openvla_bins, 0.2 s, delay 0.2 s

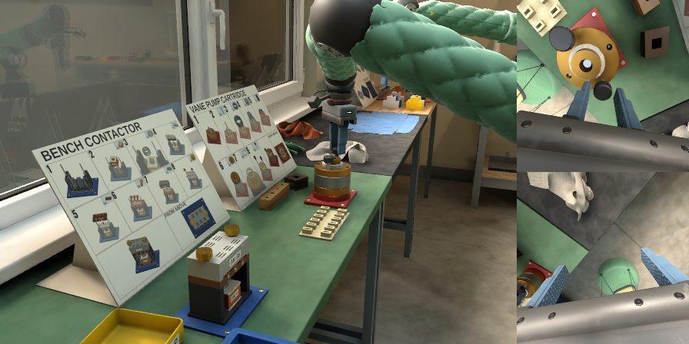R 441 -289 1544, 1 96 29, 87 -15 47, 110. L 215 -66 1333, 1 96 30, -32 -28 91, 35. Camera 474, -1 -95 -30

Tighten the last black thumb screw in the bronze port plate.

128 128 128 128 128 128 255 128 128 128 128 128 128 1
